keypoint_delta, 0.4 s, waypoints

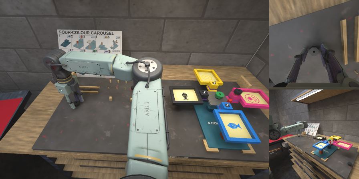R -304 508 452, 0 100 0, 31 0 95, 41. Base. Camera 553, 0 68 73, 100 0 0

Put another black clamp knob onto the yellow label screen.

R500500500512500538487500462 B500500500
